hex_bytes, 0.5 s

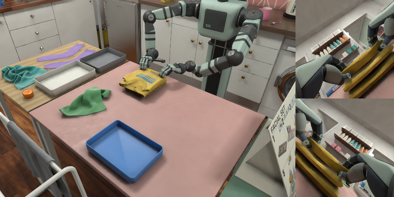R -16 680 1225, -23 54 -81, -27 -83 -48, 6, tips 14 32 104, 18 51 106, 3 50 105, -11 48 102. L 83 679 1148, -75 55 -38, 42 83 38, 7, tips 14 -31 104, 18 -50 105, 3 -51 105, -11 -49 102. Base. Camera 1534, 0 59 81, 100 0 0

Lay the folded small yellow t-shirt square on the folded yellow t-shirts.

8098377FB7E87F57EBB5C7EB7A880D8048188077FC8108047FF8158037FA7C57F98257FC810B8F7EF8528018037DF8038017E78007FF7E6802800800800
